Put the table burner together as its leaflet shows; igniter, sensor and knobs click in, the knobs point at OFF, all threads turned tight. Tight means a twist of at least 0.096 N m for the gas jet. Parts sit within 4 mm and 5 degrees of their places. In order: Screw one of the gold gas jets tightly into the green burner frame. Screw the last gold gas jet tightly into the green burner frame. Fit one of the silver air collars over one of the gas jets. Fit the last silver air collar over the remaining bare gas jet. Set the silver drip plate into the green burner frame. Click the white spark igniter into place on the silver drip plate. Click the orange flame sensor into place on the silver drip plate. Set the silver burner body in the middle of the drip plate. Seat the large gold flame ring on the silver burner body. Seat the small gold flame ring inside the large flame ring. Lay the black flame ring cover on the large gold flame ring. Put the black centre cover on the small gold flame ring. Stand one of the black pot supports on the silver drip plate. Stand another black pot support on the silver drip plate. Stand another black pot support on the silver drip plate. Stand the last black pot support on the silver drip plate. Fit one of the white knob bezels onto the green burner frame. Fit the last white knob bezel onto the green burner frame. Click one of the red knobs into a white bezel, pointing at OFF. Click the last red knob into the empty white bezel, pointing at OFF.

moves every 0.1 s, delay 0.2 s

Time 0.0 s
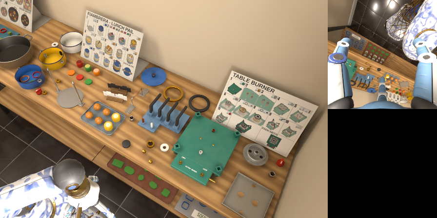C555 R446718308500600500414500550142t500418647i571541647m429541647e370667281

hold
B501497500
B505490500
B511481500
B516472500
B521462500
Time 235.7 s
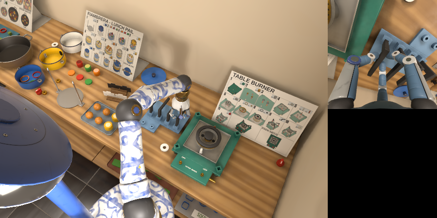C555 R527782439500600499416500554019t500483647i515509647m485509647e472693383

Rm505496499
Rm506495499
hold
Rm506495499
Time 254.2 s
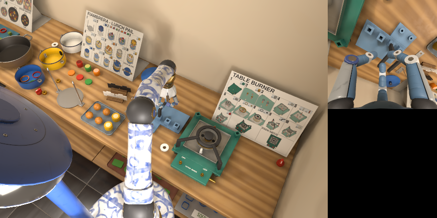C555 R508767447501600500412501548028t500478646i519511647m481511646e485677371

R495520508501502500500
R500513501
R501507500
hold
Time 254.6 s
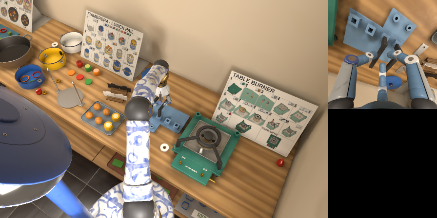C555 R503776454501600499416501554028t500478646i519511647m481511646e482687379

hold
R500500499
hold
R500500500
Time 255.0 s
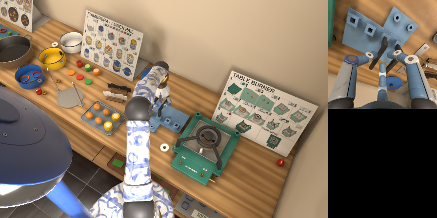C555 R503777454500600500416501554028t500478646i519511647m481511646e482687380

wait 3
R502505499500499500500
R503511499
R502515499500499501500
R501513500
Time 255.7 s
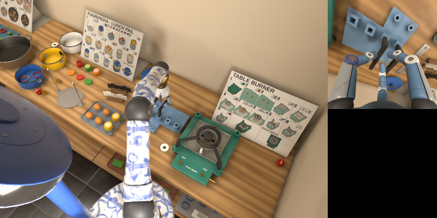C555 R503778454500600500416501554028t500478646i519511647m481511646e482687380

R500508500
hold
hold
Rt500502500i498499500m502498500
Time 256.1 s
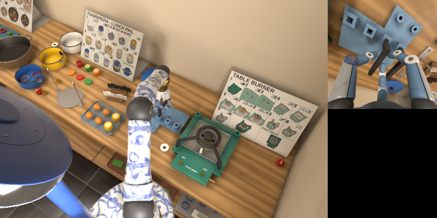C555 R504783454500600500415500553028t500478646i519511647m481511646e483689381

Rt500504500i496498500m504497500
Rt500504500
Rt500504500i496497500m504497500
Rt500504500i496497500m504497500
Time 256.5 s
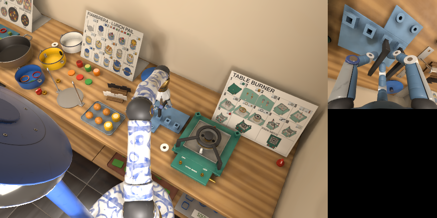C555 R504783454500600500415500553023t500481646i517510647m483510647e482689381

Rt500500501i495497500m500499500
Rt500499500i495497500m499500500
Ri494496499
Ri494496499
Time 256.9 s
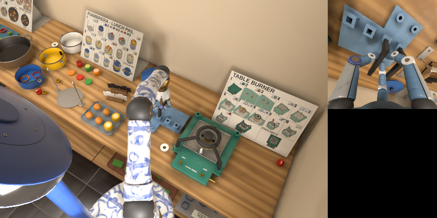C555 R504783454500600500415500553018t500482647i513509648m485509647e482689381

Ri494495499
Ri494495499
Rt500502499i497497498m502499499
Rt500510496i489492492m512493494
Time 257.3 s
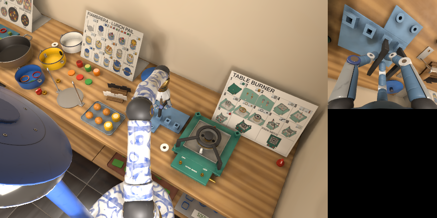C555 R504783454500600500415500553016t500481647i509507648m484509647e482689381

R501500500t500518491i480487484m521488487
R501498500t500522488i475483478m525486482
R500490500t500522488i479483482m518488487
R500481500m519488485
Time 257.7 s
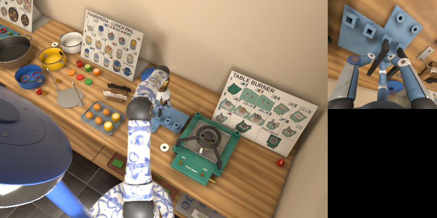C555 R504783454500600500415500553007t500483646i504506645m492506644e483689381

R500475499i480484483m519488486
R500475499
R500483500
hold
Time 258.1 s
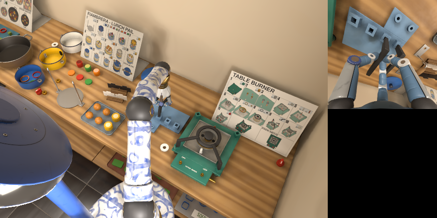C555 R504776454500600500415500553006t500483646i503506645m493506643e483686379

hold
hold
R508489497500510500500i481483483
R516480495500520500500
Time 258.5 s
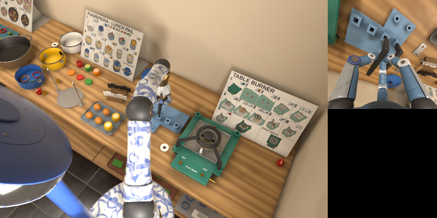C555 R504773454500600500415500553006t500483646i503506645m493506643e483685378

R524478493499531500500
R528482492499538500500
R531487491498541500500
R533489491498541500500e506503501
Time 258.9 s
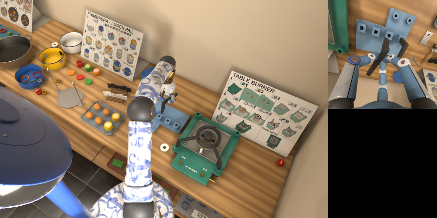C555 R511766452499600499437500578006t500483646i503506645m493506643e484683377

R533491491498541500500t500522488i482482484
R531492491498542500500
R532493491499542500500
R532494491499541499500
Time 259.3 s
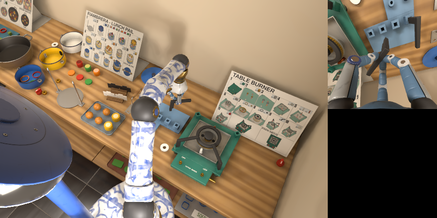C555 R524762448499600498492502600006t500483646i503505645m493506643e487684377

R532496491498541499500
R532497491498541499500
R532498491498542499500
R532500491498542499500e513514506
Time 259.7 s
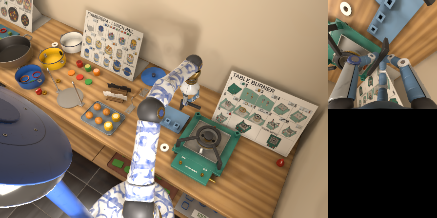C555 R537760444498600497550504587006t500483646i504505645m493506643e492686378

R531504492498541499500e514516506
R529509493498538499500
R521514494498527499500
R511517496499515499500t499522487i483481484
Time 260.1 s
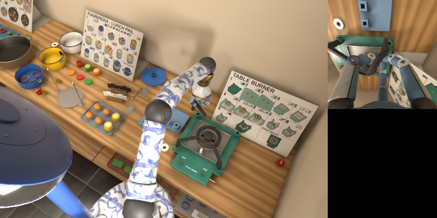C555 R551761440497600495590504543006t500483646i504505645m493506643e498691380

R504513499
R501507500
hold
hold
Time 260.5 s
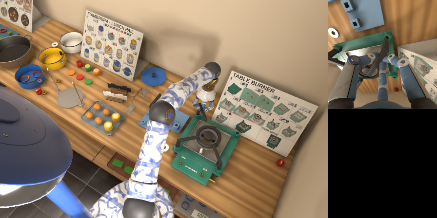C555 R555767439497600495597504524006t500483646i504505645m493506643e502695382

hold
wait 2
R500504501500501499500
R501509502500502499500
R501513502500502499500
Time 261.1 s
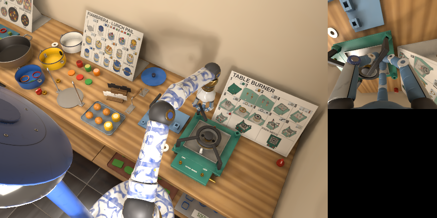C555 R555768439497600495597504525006t500483646i504505645m493506643e502695382

R500514501
R499513499t499522487i484480484
R500511499
R500506500t500521489i478484481
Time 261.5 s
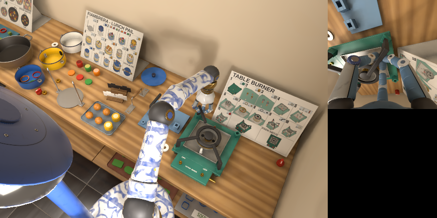C555 R555774440498600495597503522006t500483646i504505645m493506643e501698383

hold
hold
hold
R500501500t500516492i483487487m514491490
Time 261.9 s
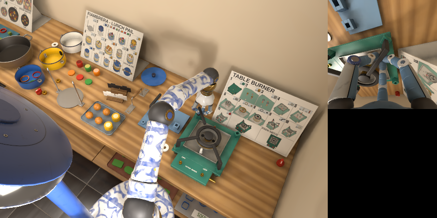C555 R555776440499600495597503522006t500483646i503506645m493506643e501698384

Rt500506498i494495496m505497497
Rt500499500i501500500m499500500
Rt500499500i501501500m499501500
Rt500498500i502501500m499501500
R500500500i502501500m499501500
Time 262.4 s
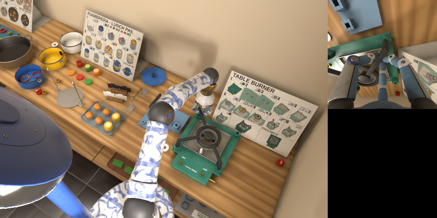C555 R555776440499600495597503522009t500481647i504506646m491506644e501698384

Rt500495499i507503500m495502500
Rt500495499i514505500m493503501
Rt500497500i513504501m493503502
Rt500500501i508502501m495502502
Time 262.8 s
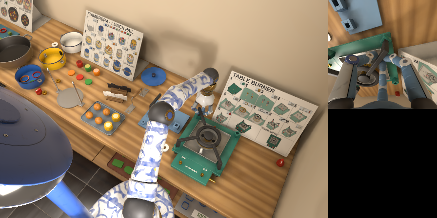C555 R555776440499600495597503522016t500478646i508509646m488508644e501698384

Rt500502501m497501502
Rt500502500m498501501
hold
Rm499500500
hold
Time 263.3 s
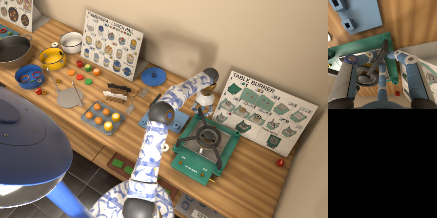C555 R555776440499600495597503522028t500478647i518511646m481511647e501698384

R500498500
R500487500
R498475500501498500500
R488470503501487500500
R477472507501475501500
R467479510501465501500
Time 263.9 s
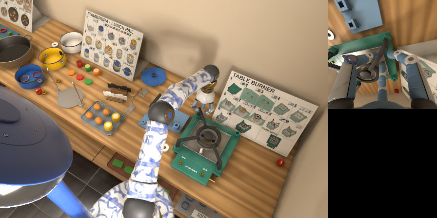C555 R555769440499600496597502525028t500478647i518511646m481511647e501696383

R463486511501460501500
R460492512501458501500e480491498
R461496513501458501500e482494499
R461498513501457501500e484495499
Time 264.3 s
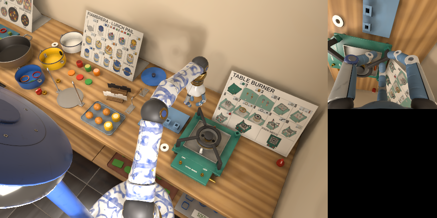C555 R541762444499600497572503570028t500478647i518511646m481511647e495690380

R461499513501457501500e486495499
R461501512501458501500e487496499
R461503513501458501500e488498500
R461505513501458501500e488501500
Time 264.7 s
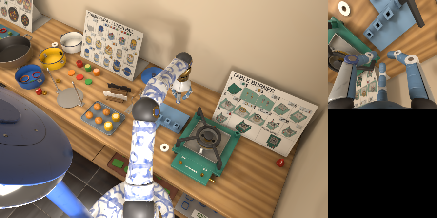C555 R525761450500600498518502598028t500478647i518511646m481511647e488687379

R460506513501457501500
R461508512501458500500
R462511513502458500500
R463517512502460500500
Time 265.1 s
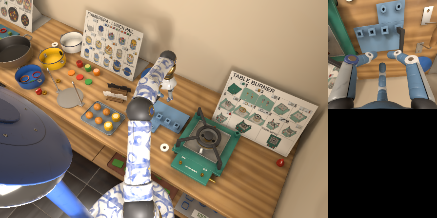C555 R508763456500600499458501591028t500478647i518511646m481511647e483687380

R468522511501465500500
R480523507501478500500
R492521503500491500500
R499514500
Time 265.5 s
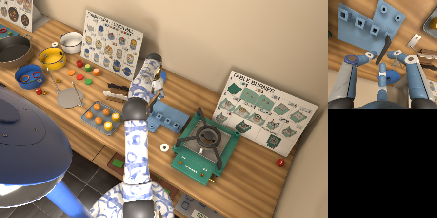C555 R494771461500600500417500556028t500478647i518511646m481511647e479690382

R500508500
hold
hold
R500500500
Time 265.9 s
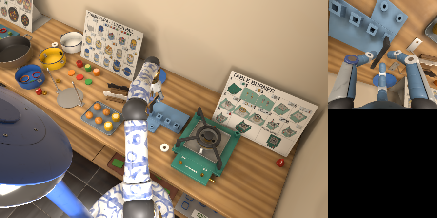C555 R493777461501600500415501553028t500478647i518511646m481511647e478693383

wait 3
R499506499500500501500
R498512499
R498515499
R499514500
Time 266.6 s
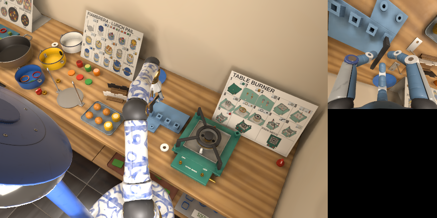C555 R493778461500600500415500553028t500478647i518511646m481511647e478693383

R500509499
hold
hold
Rt500503500i498498500m502499500
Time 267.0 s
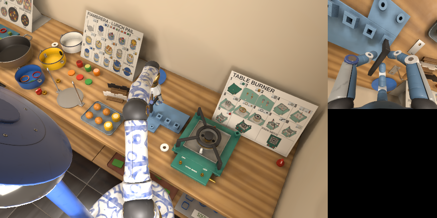C555 R492783461500600500415500553028t500478647i518511646m481511647e478695384

Rt500505500i496497500m504497500
hold
Rt500505500i496497500m505497500
Rt500505500i496497500m505497500
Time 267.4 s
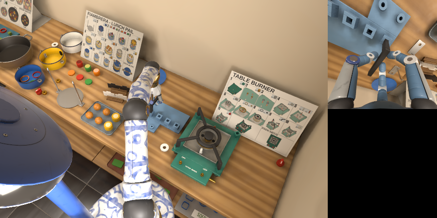C555 R492783461500600500415500553023t500481647i516510647m483510647e478695384

Rt500500499i500499500m505497500
R500500500t500499499m506496499
Ri501500499m506495499
Rt500506498i493496497m506496497
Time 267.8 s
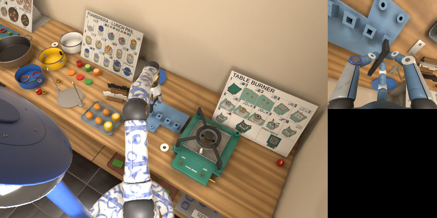C555 R492783461500600500415500553018t500482647i515509647m487509648e478695384

Rt500515494i483490491m514491491
Rt500522489i476486484m522486483
Rt500522488i478485483m523484481
R500498500t500522488i483486486m519484483
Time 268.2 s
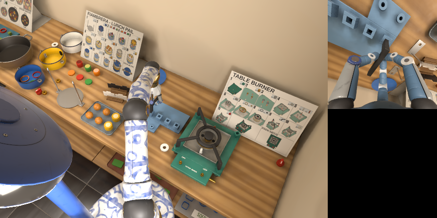C555 R492783461500600500415500553008t500484646i508507644m494507645e478695384

R500490500m518485484
R500481500
R500475499i484486487m518484485
R500475499
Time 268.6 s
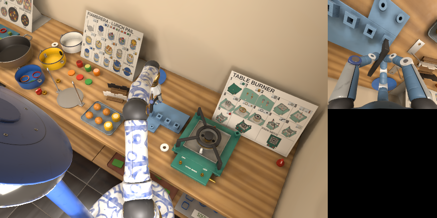C555 R492781461500600500415500553006t500484646i506507643m495507644e478695384

R500483500
R500492500
Ri484485487m517483485
hold
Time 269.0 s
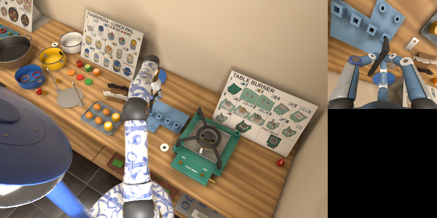C555 R492773461500600500415500553006t500484646i506507643m495507645e479691382

R502497499500501500500e497500500
R508489496500508500500t500522487i485484487m516483485
R516479492500518500500
R526475487500529501500
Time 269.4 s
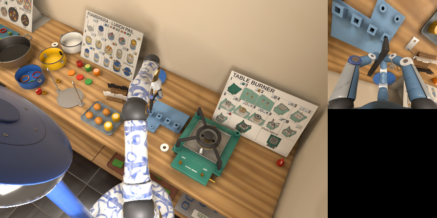C555 R493772461500600500416500554006t500484646i506506644m495506645e478691382

R534476484500536501500
R537480483500540501500
R537482483499541501500
R537484483499541501500t500523487i486484488m515482486
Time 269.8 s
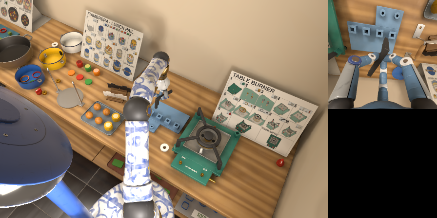C555 R504763455499600501447499585006t500484646i506506644m495506645e480685378

R537485483499541501500e506493494
R537486482499540501500
R537487483499540501500
R538489483499541501500
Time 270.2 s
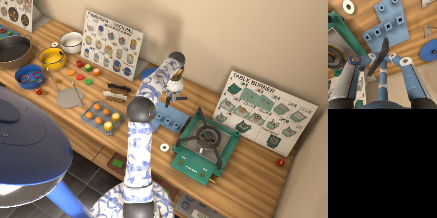C555 R519757448498600502504498600006t500484646i506506644m495506645e484681375

R537490483499541501500i487483488m514482486
R537490483498540501500
R537491483498540501500
R537492483498540501500
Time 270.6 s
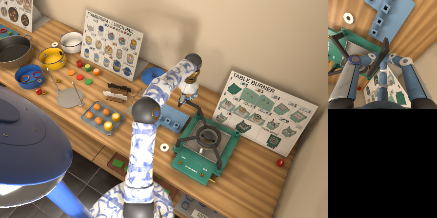C555 R535752441497600502559500581006t500484646i506506644m495506645e489679373

R536493483499541501500t500524486i488483488e512505502
R537494483499541501500
R538495483499541501500
R537496482498540501500
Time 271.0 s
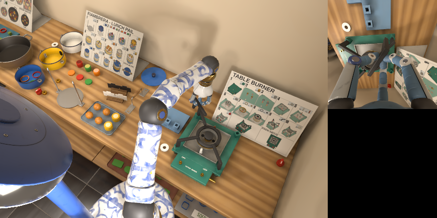C555 R550749434497600502594503534006t500484646i506506644m495506645e494680373

R537497482498541501500i489483489m513482487
R537499483498540501500
R537500483499541501500
R537503483499541501500
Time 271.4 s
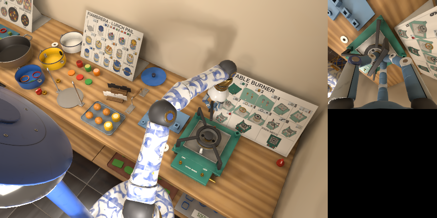C555 R566748426496600502597504476006t500484646i506506644m495506645e502684374

R537505483498541501500
R538510483498541502500e527520500
R537516483499540502500t500524485i490483489m512482487
R533526485499536501500
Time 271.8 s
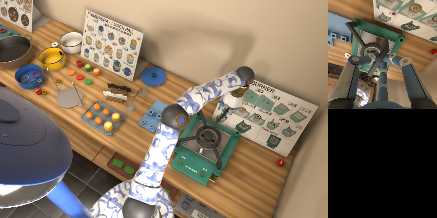C555 R581750419495600502567505426006t500484646i506506644m495506645e513689374

R527533487499530501500
R517533493499518500500i491483490m511481488
R507526497500507500500
R500515500500502499500
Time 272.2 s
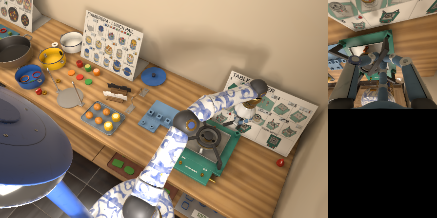C555 R594762413494600503524504403006t500484646i506506644m495506645e523698374

R499506500
R500501500
R500500499t499525485i492483491
hold
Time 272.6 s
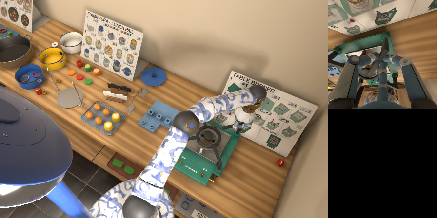C555 R594768413495600503521504402006t500483646i506506644m495506645e524701375

hold
R500499500
Rm510481489
hold
hold
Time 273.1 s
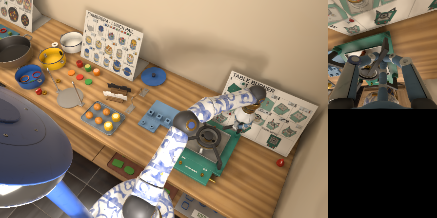C555 R595768413495600503521504402006t500483646i507506644m495506645e523700375

R499503500499500500500i493482491
R498508500
R498513500499501500500
R499514499
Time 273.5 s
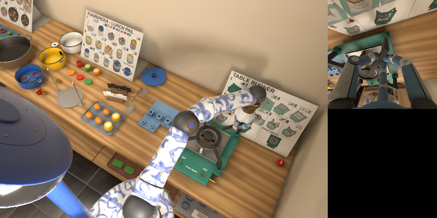C555 R594769412495600502521503402006t500483646i507506644m495506645e523701375

R500516500
R502518501
R503516500t500522488i482488486m520487482
hold
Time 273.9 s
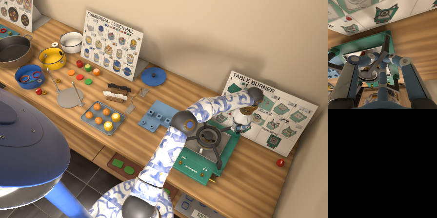C555 R593772412496600502521503402006t500483646i506505643m494505645e522701376

hold
hold
R504501500i485488488m521486484
R503494500
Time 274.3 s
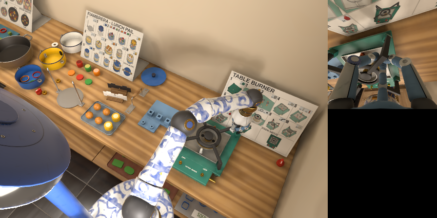C555 R593774412495600502521503402005t500483646i503506642m493506644e522702377

R500485500t500516491
R499483499t500513493
R500484500
R500487500t500492504i506504506m497504504
